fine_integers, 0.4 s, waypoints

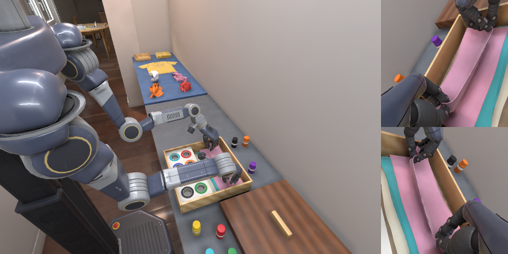R 534 -122 62, -5 -4 -100, 83 56 -6, 0, tips 15 41 125, 22 49 125, 9 51 127, -12 47 121, -27 49 110. L 558 89 59, -5 4 -100, -78 63 6, 0, tips 14 -50 121, 22 -57 127, 4 -55 125, -13 -48 122, -27 -50 109. Base. Camera 212 -505 750, 29 72 -63, 93 -38 -1
53415,-12174,6227,-14628,-27527,881,0,1490,4132,12462,2168,4916,12531,874,5148,12674,-1231,4677,12143,-2717,4925,10966,55778,8916,5944,13445,-28093,-839,0,1440,-4986,12062,2151,-5746,12659,378,-5503,12541,-1266,-4827,12194,-2743,-5034,10924,0,0,0

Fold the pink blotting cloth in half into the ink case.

52969,-12208,6027,-14593,-27509,932,0,1991,7943,10309,1850,2738,11436,463,3774,11925,-1294,4767,12181,-2722,4966,10957,55593,8992,5744,13428,-28097,-881,0,1655,-5549,11804,2010,-4388,12145,404,-5019,12273,-1266,-4821,12194,-2750,-5028,10924,-4,-63,0
